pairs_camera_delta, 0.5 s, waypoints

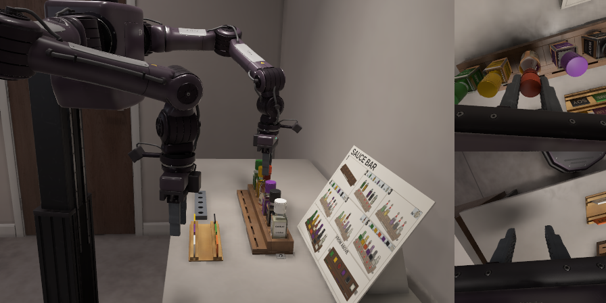R -102 150 834, -3 96 27, 11 -27 96, 44. L 126 58 1284, -3 96 27, -28 25 -92, 27. Base. Camera 1432, 3 -96 -27

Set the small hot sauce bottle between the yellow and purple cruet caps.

R: position x=+0 y=+0 z=+0 | L: position x=+0 y=+17 z=+5 rotation rx=+0.2 ry=-0.5 rz=-0.3 grip=-27 | base forward=+1 left=+0 turn_left=+0.0
